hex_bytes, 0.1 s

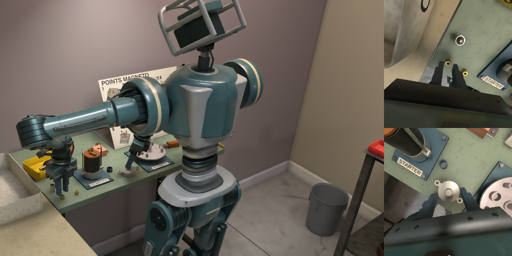R -146 1007 1612, -31 95 3, 9 0 100, 59. L -370 1030 1405, 0 100 1, 52 0 85, 22. Base. Camera 1891, 5 46 89, 99 -11 0

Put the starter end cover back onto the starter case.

7F1802827800800800BA6800800800800800800CDB800800800
